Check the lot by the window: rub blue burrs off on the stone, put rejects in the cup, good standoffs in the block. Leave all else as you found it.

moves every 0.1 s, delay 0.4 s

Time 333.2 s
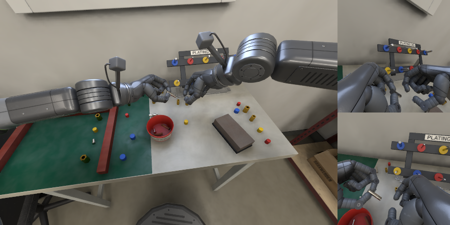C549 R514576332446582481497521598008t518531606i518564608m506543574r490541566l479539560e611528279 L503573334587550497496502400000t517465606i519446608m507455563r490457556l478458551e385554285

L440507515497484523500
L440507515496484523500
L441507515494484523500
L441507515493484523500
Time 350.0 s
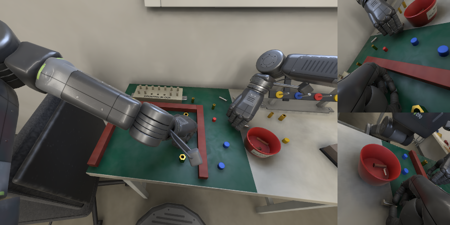C549 R566603323500600500434500425000t517535605i519555607m506543574r490541565l479539559e612531280 L514603306500600500429500429000t518464605i520446607m507456572r490460564l479461556e425525307

R500491499500502500500t500504499m500500497r500500497l500500498e504503497 L504486499m500500497r500499497l500499498
R499487500500505500500t500505498i501494497m500500497l500500498e505504497 L508484498
R499484502500513499500m500500497r500501497l500500498e509505493 L516483498500499500500i501506497m500500497r500499497l500499498
R500484503499521498500e513507489 L523484498500498500500
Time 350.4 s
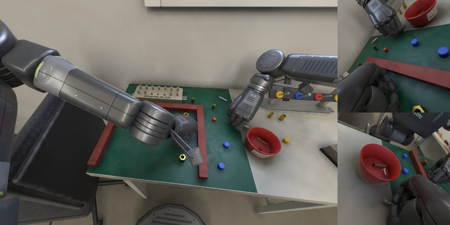C549 R566602323500600500434500425000t518536605i519554607m507543570r490540561l479539555e612531280 L514601306500600500429500429000t518464606i519447608m507456568r490460560l479460554e425524306

R500480504498530498500m500500497r499501498l500501499e515503485 L533484497500497500500
R499480505497536499500e517504482 L540486496501497500500m500499499r500499499
R499480506497539499500e517500479 L545488495501496500500
R500481505497540499500m500501499r500501499l500501499e516495478 L548490495500496500500
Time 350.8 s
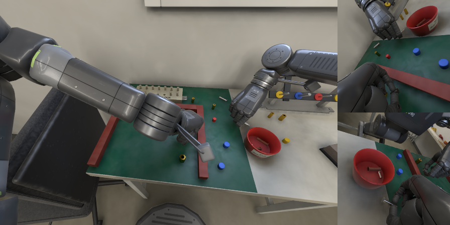C549 R566598323500600499428500430000t518536605i519554608m507543566r491541559l479540553e614532278 L518596306500600500430500429000t518464606i519447608m507456565r490459558l478459552e427520306

R500479506497539500500e513490476 L550490495500496499500
R499480505497540501500e512488476 L550492495500496499500
R499479505497540501500 L549492495500496499500e547515498
R499479505497540501500e510491477 L547492495501496499500e544531502
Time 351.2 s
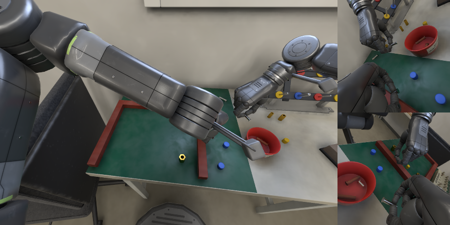C549 R566590326501600494403500478000t518536605i519554608m507544563r490541557l479541552e621534271 L536590305499600500434500425000t518464606i519447608m507455563r490458556l478459551e444517307

R499481505497540501500e509495479 L542496496501497500500e539539503
R500480505497540502500e507491479 L537498497500497500500e536530498
R500479504497540503500e504487481 L528501497500497499500e529522495
R499479504498540503500e503490484 L521504497e522520496
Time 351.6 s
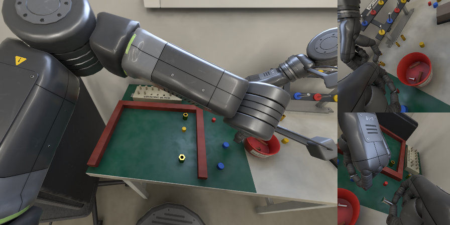C549 R566582328496599491406500533000t518536605i519554608m507544563r490542556l478541551e626529261 L556587304500600500438500422000t518464606i519447608m507455563r490458556l478459551e464518305

R499479504498540503500e502493488 L512505498501499499500e513515498
R499480504498541503500e500495494 L505506499
R499480504499541503500e498491496
R499480504500540503500e494486500
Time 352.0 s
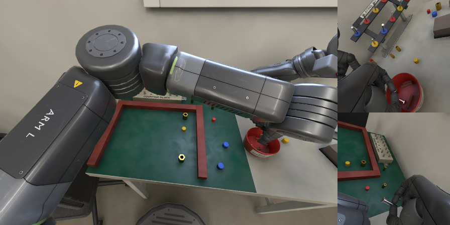C549 R565575331488599491438500578000t518536605i519554608m507544563r490542556l478541551e629525253 L571587303500600500441499419000t518464606i519447608m507455563r490458556l478459551e478530305

R499481503500537503500e493488504
R499483503500533503500 L499499499
R499488503501525502500t500504499i501493496m500501500r500501499
R498492501501516501500
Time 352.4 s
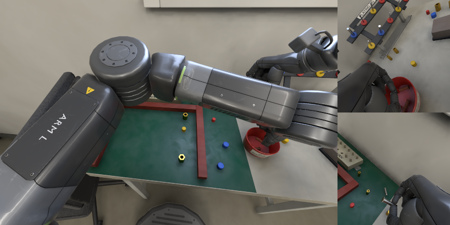C549 R565567333480598498489500599000t518536605i519554608m507544563r490542556l478541551e629521249 L573589303500600500442500419000t518464606i519447608m507455563r490458556l478459551e482534305

R498495500500508501500
R499497499
hold
hold
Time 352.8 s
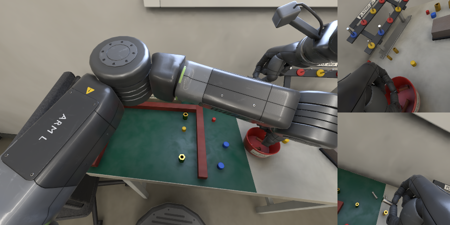C549 R565561335478597507528500596000t518536605i519554608m507545563r490542556l478541551e625516251 L573589303500600500442500419000t518464606i519447608m507455563r490458556l478459551e482534305

hold
Le501494498
Le501481494
Le504471489
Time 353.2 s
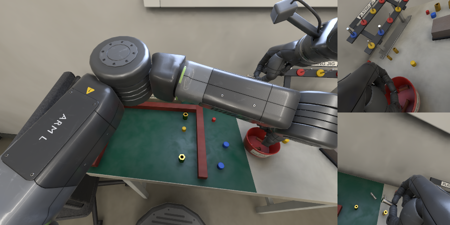C549 R565561335478597508534500594000t518536606i519553608m507545563r490543556l478541551e624514252 L573589302500600500442500419000t518464606i519447608m507455563r490458556l478459551e482534305

Re500500500 Le504467486
Le505468484
Lt500496499i501506496r500499500l500499500e506471483
Le506479486
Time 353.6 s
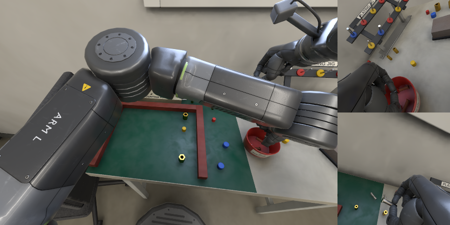C549 R565561335478597508534500594000t518536606i519553608m507545563r490543556l478541551e624515252 L573589303500600500442500419000t518464606i519447608m507455563r490458556l478459551e482531304

hold
hold
hold
hold
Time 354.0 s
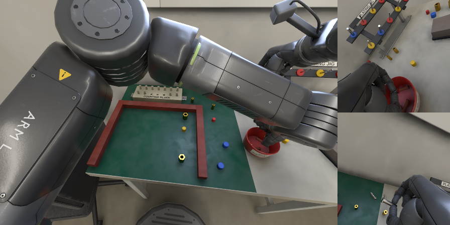C549 R565561335478597508534500594000t518536606i519553608m507545563r490543556l478541551e624514252 L573590303500600500442500419000t518464606i519447608m507455563r490458556l478459551e484518298

hold
hold
hold
hold
L499501500
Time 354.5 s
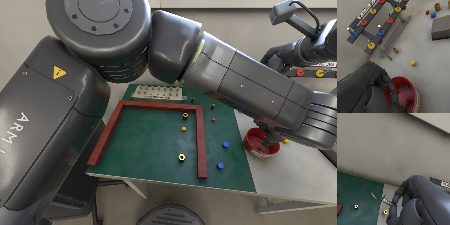C549 R565561335478597508534500594000t518536606i519553608m507545563r490543556l478541551e624514252 L573590303500600500442500419000t518464606i519447608m507455563r490457556l478458551e484515296

L500503500t500496499i501505497e502508503
L500505500t500499500i500502499e502513506
L500505500t500501500i500499500e503514506
Lt500501500
Lt500502500i500498500
Lt500503500i500497500
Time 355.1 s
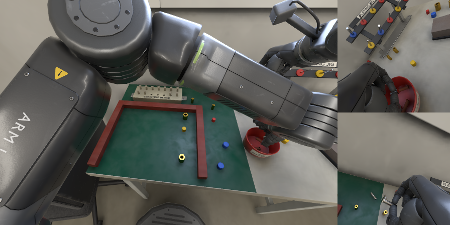C549 R565561335478597508534500594000t518536606i519553608m507545563r490543556l478541551e624514252 L573590303500600500442500419000t518464606i519447608m507455563r490457556l478458551e484516297

Rt500504499i502493494 Lt500505500i499493500m500501502r500501501l500501501
L498495499t500503500i499493500m500501505r500500503l500500503
L495491501499499499500t500500499m500502507r500501504l500501504e493505506
L486486506498498497500t500499500m500501507l501502506e480512516
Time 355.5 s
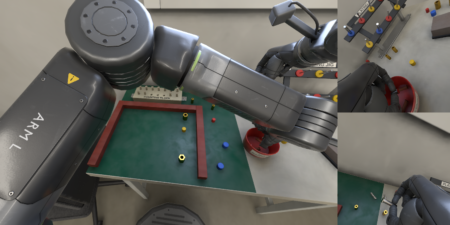C549 R565561335478597508534500594000t518536606i519553608m507545563r490543556l478541551e624515252 L574592303500600500442500419000t518466607i519446608m507455563r490457556l478458551e484520299

L476484512497496495500t500502500i500497500m499500506r500503504e468518524
L462481520496493491500r500502504l500500502e450522528
Ri500494496 L451481525494490488500r500502503l500500502e437519526
L445480529494489486500m500500501r500500502
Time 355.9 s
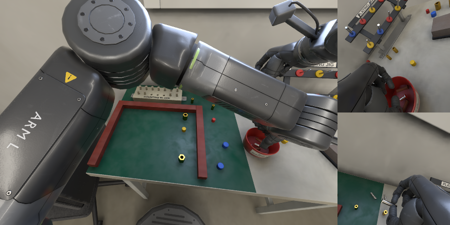C549 R565561335477597508534500594000t518535607i521553607m507545563r490543556l478541551e624514252 L573590303501600500442500418008t518470606i518438608m507457568r490458559l478458554e483520299

L443482530494489486500r500500502l501501502
L443482530494489485500
R498499499 L443482530495489485500e426511496
R491501500501499502500 L442481531496488485500r500499501
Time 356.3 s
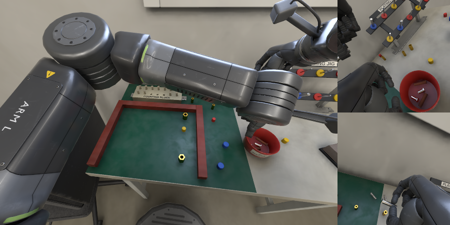C549 R565561335477597508534500594000t517535607i521553607m507545563r490543556l478541551e624514252 L560583310513599495450502413011t518472606i518435608m506457573r490460564l478460558e463527309

R482503502502498505500 L441481531496488485500
R468508504503496510500 L441482530496488484500
R456512506505494514500 L443482530497488484500e439516473
R445516508506493517500e492508523 L447485528498489485500e448514471
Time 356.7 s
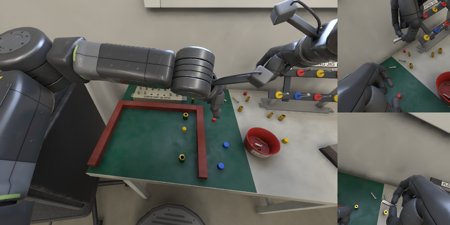C549 R565561335477597508534500594000t517535607i520553607m507545563r490543556l478541551e625515252 L538576322535593491465504406011t518472606i518435608m506457574r490460566l479461560e433532311

R439517509506492520500t501506498e489510528 L455488525499490487500e459513474
R436517509505491521500e486514533 L470495518499492490500
R438518508504491521500e485520535 L485501511500495494500
R442517508504492520500e486527535 L497505505500497497500
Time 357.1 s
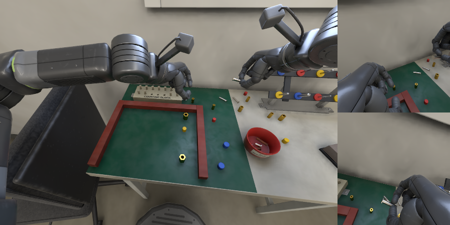C549 R554564337465593511529500596000t517535607i520553607m507545563r490543556l478541551e624516256 L515568335556583495483505402011t518472606i518435608m506457574r490460566l479461560e406539302

R449515507504493518500e486530533 L504506501
R462510505503495514500e488526524 L505503499
R475506503501497509500
R488501501501499505500
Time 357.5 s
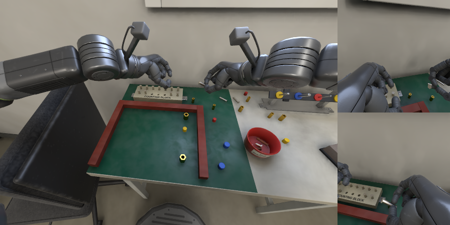C549 R528571340440579510518500598000t518535607i520553607m507545563r490543556l478541551e619522269 L502566343568574501495506400011t518472606i518435608m506457574r490460566l479461560e394543294

R495500500
hold
R501499500t501506497i500495497
L500500499
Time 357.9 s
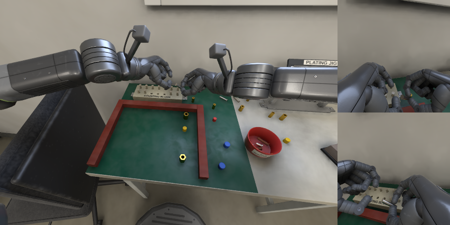C549 R510575342425566507510500599000t518535607i520553607m507545563r490543556l478541551e613530278 L503567343568573501496506400011t518472606i518435608m506457574r490460566l479461560e394544294

hold
hold
R501499499 L501499498
R502499499
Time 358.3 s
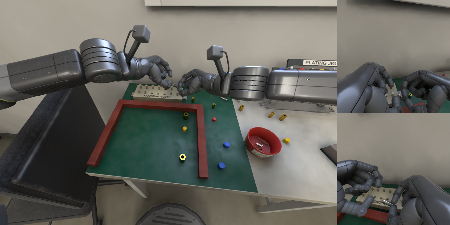C549 R509575342424564508510500600000t518535607i520553607m507545563r490543556l478541551e613532279 L503567343568573502496506400011t518472606i518435608m506457574r490460566l479461560e394544294

hold
hold
hold
Le500494499
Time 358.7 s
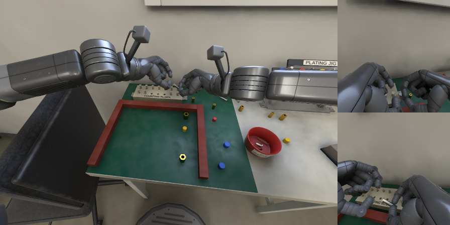C549 R509575342424564508510500600000t518536606i519553608m507545563r490543556l478541551e613532279 L503567343568573502496506400011t518472606i518435608m506457574r490460566l479461560e394544294

Le500484497
Le501476496
Le501473495
Le502473495
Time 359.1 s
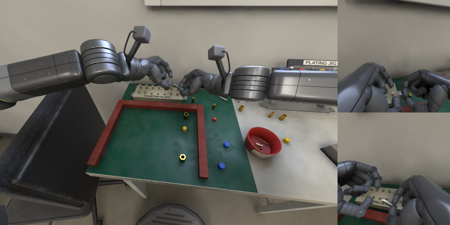C549 R510575342424564508510500600000t518536606i519553608m507545563r490543556l478541551e613532279 L503567343568573502496506400011t518472606i518435608m506457574r490460566l479461560e394544294

Re500499500 Le503473495
Le505475495
L501499499e506475495
L501499499e506482497
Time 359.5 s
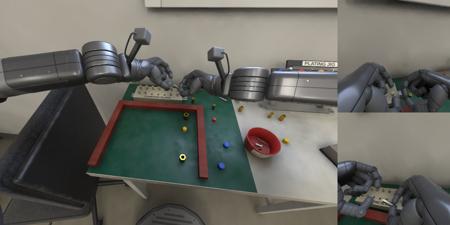C549 R510576343424564508510500600000t518536606i519553608m507545563r490543556l478541551e613533279 L504568343568573501496506400011t518472606i518435608m506457574r490460566l479461560e394536293

Le503490498
hold
hold
hold
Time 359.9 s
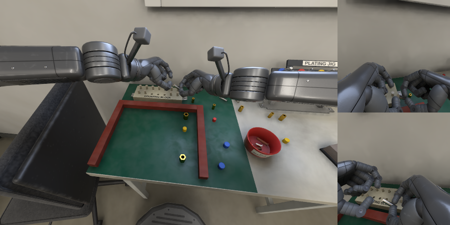C549 R510576343424564507510500600000t518536606i519553608m507545563r490543556l478541551e613532279 L504568343568573501496506400011t518472606i518435608m506457574r490460566l479461560e396526291

L501502499499501496500
L501505499498502492500
L502509499497502490500
L504510499497502489500
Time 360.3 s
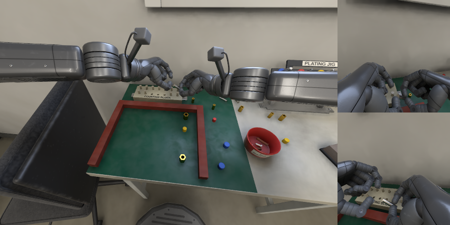C549 R510576343424564508510500600000t518536606i519553608m507545563r490543556l478541551e613533279 L504568343568573502496506400011t518472606i518435608m506457574r490460566l479461560e397523290

L506509499498502492500
L507507498499501496500t500497500i500503500
L508504498t500495500i500505500
L506503498i500505500
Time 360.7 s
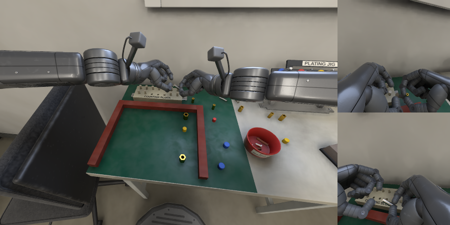C549 R510576343424564508510500600000t518536606i519553608m507545563r490543556l478541551e613533279 L504570343574567498494504400011t518472606i518435608m506457574r490460566l479461560e395528290

Lt500497500i501505500
L501500498t500498500i501506500
L501500498t500498500i501506500
L502500498t500497500i500506500
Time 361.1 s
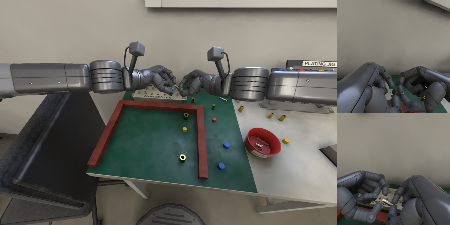C549 R510576343424564508510500600000t518536606i519553608m507545563r490543556l478541551e613533279 L507573343579561496493502400007t518469606i518437608m506457574r490460566l479461560e395534292

R500499499 Lt500497500i500501500
Lt500500499i500502498r500500499l500500499
Lt500498498i501504497m500500498r500500497l500500498
Rt500504498i501496497 Lt501496497i501506496m500500497l500500497
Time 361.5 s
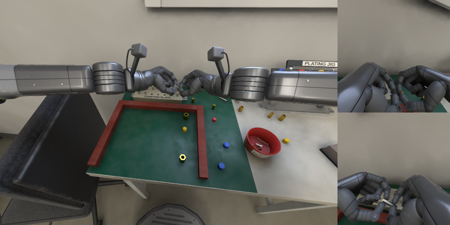C549 R510576343424564508510500600000t518536606i519553608m507545563r490543556l478541551e613533279 L508574343579561496493502400000t518466607i519444609m506457574r490460566l479461560e395534293

Rt500501499i500498499 Lm500500497r500500497l501500497
Rt500499500i500501500 Lt501495498i501506497m500500497r500500497
Rt500499500i500502500 Lm500500497l501499498
Rt500498500i500503500 Lm500500497r499500497l500500498
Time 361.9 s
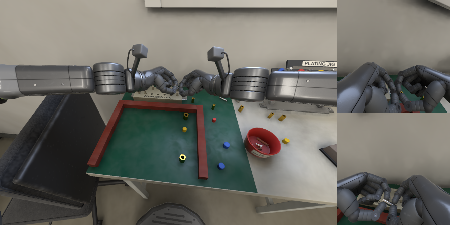C549 R510576343424564508510500600000t518536606i519553607m507545563r490543556l478541551e613533279 L508574343579561496493502400000t517465606i519445608m506457573r491460565l479461559e395535293

Rt500497501 Lm500500497l500500498
Rt500494500i499507500m500499502r500499501l500499501 Lm500500497r500500497l500500498
Ri499507500m500499505r500499502l501498503
Rt500498499m500500506r500498506l501498505 Lm500500497r500499498l500499498
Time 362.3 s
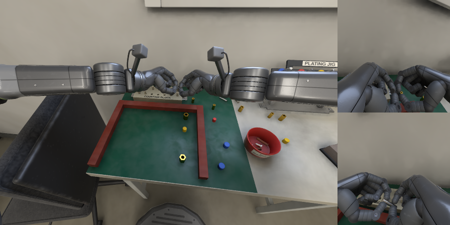C549 R510576343424564508510500600000t518535606i519554607m507545563r490543556l478541551e613533279 L508574343579561496493502400000t518465606i519446608m506457569r491460562l479461556e395535293

Rt500501500m500500506r500499504
Rm500500505
Ri500501500m500499505r500498503l500500502 Lm500499499r500499499l500499499
Rr500498503
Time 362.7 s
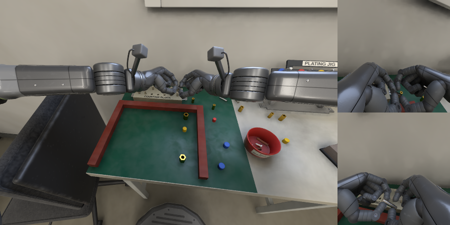C549 R510576343424564508510500600009t518529606i518561607m507544565r490542557l478540552e613533279 L508574343579561496493502400000t518465606i519447608m506457566r490460558l479460553e395535293

Rr500499503l500500502
Rr500500502l500500502 Lr499499499
R503501498 L498497500
R505502498r500501501l500500501 L495495500
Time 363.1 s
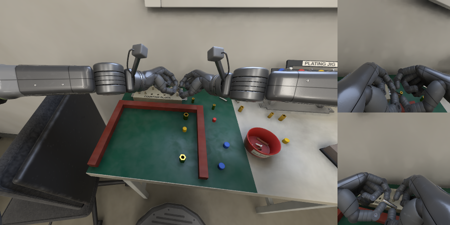C549 R510576343424564508510500600009t518530606i518563608m507544572r490541561l479539556e613533279 L508574343579561496493502400000t518465606i519447608m506457564r490459557l478459552e395535293

R507500498r500501501 L493494500
R507496498500500499500 L492495501500501502500
R505487498501502496500 L488499505501503507500e501478493
R502480499503503492500t500498500i500502500 L483503509503507513500e506469493
R498477499503504491500 L478509513505511521500
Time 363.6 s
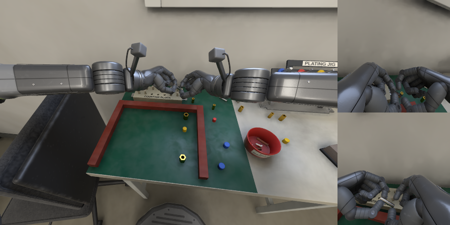C549 R511576342424564508510500600009t518530606i518564608m507544574r490539565l478539559e614533279 L507573343579561496493502400000t518465606i519447608m506456563r490458556l478459551e395534293

R495481500503503492500 L475515518508514528500e513476500
R495487500502502495500 L475519521511516532500e513492507
L475523520513518533500e513499510
R500498499 L476523519515518531500e511503510
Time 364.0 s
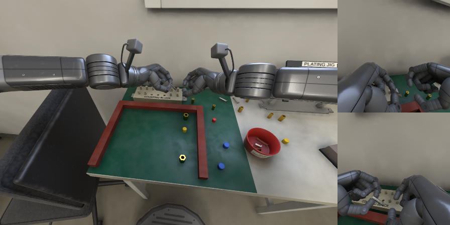C549 R513574342426567509512499599009t518530606i518564608m507544574r490540566l478539559e614529277 L503573345575566494490503401000t518465606i519447608m506456563r490458556l478459551e395527290

L478519517516517528500e508506509
L483515513513513521500
L489509509510508514500
L494505504505504507500
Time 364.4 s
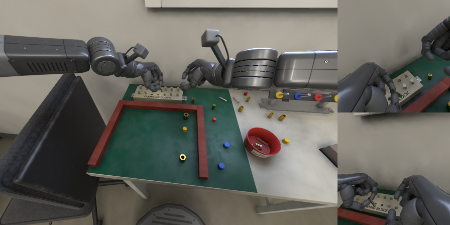C549 R512568343434573515515494599012t518528606i518566608m507544574r490540566l478539559e611523278 L491582353537593492465506406000t518465606i519447608m506456563r490458556l478459551e400521292

hold
hold
hold
hold
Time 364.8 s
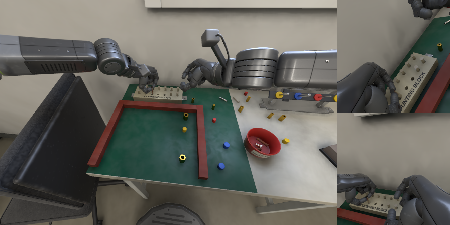C549 R512568343433573515515494599012t518528606i518566608m507544574r490540566l478539559e611523278 L482589360507600505446508416000t518465606i519447608m506456563r490458556l478459551e402522294

hold
hold
L500498499
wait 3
R508499495499501498500t500501500i500499500 L500500500499500499500
R518500490499502495500t500504499i500497499m500500498r500500499l501500499 L499502501498500498500
R534501482498504491500t500501500i500499500m499500500r499500500l501500500e516489477 L499506500
R546503475497505487500t500503499i500497499m500500499r500500499l500500499 L500509499499500498500t500496498i501504498
R556503469495507485500t500499500i500500501m500500501r500500501l500500501 L501510498t500499499i500501499
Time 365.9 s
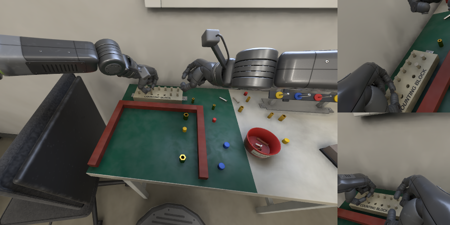C549 R512568343433573515515494599012t518528606i518566608m507544574r490540566l478539559e611523278 L481589360505600506445508417000t518465606i519447608m506456563r490458556l478459551e402522294

R561505466494508483500e526495458 L500509499t500501500i500499500
R563504466493508483500e524499457 L500505499t500501500i500499500
R563505467492508483500e522503458 Lt500502500i500498499
R559504468492507484500e520508461 Lt500503500
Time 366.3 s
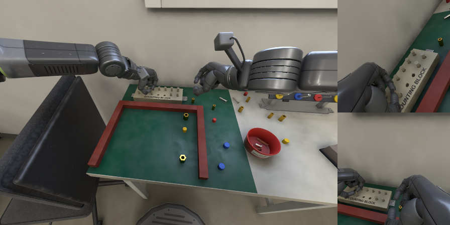C549 R524569337443581516519494598008t518530606i518564607m506544573r490540565l479539559e617520269 L481592360507600504445507417000t518465606i519446608m506456563r490458556l478459551e402524295

R553504471492507485500e517512468 Lt500505500i499494500m500500502r500501501l500501501
R540503478494505488500e513518480 L500497500i499494500m500501506r501503503l500501504
R526502485496503492500e508513487 L500493500t500502500m500502507r500501506l500501503
R513501493497502496500e504506494 L501487500t500498500i500498500m500501507r500501505l501501506
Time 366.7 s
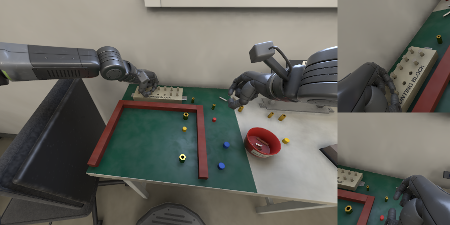C549 R550571324464592514529497596009t518530606i518564608m506544574r490540566l479539560e628519252 L481595360508600504445507417001t518466606i519445608m506456563r490458556l478459551e402525295

R504499497 L503482499t500498501i500498501m500500505l501501504
L512481499500501501500m500500502r500500502l501501504
L524483498500502501500m500499502r500500502e520488508
L540489497500503501500r500500502e532488514
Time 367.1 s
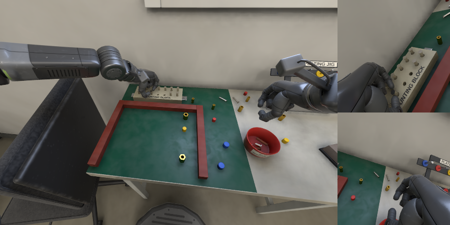C549 R567573316479597509536499593009t518530606i518564608m506544574r490540566l479539560e634526242 L481594361508600504445507417008t517471606i518439607m506457567r490460558l478460554e402525296

L553495497499504501500r500500502e542491519
L559501497499505502500e549496521
L563502497500505502500e555498520
L563505496500504502500e554503517
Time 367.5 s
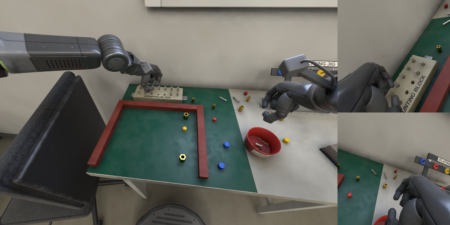C549 R569573314482598507537500593009t518530606i518564608m506544574r490540566l479539560e634526241 L486587361507600504444507417007t518469607i518436608m506457573r490460564l479461559e405522296

L564503496500504501500r500500501e558504514
L562504496499505501500e557509511
L562504496499505501500e558512508
L561506496500504501500e558516504
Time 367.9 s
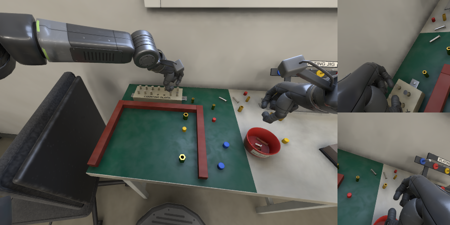C549 R569573314482598507537501593009t518530606i518564608m506544574r490540566l479539560e634526241 L509587360504600502439504421008t518469607i518436608m506456574r490460565l479461559e424519304

L558506497500504501500
L546508497500504501500e543527501
L533511497e531530502
L518511499501501500500e519524502
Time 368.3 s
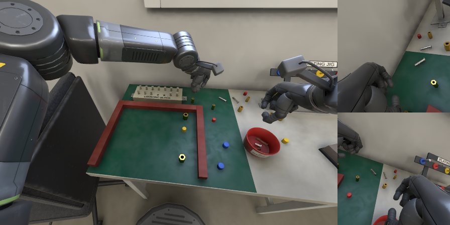C549 R569574314482598507537500593009t518530606i518564608m506544574r490540566l479539560e633526242 L532589359502600500434502425008t518469607i518436608m506456574r490460566l479461559e447523310

L507509500e508515501
L501504500e503508501
R499498499 L500501498
hold
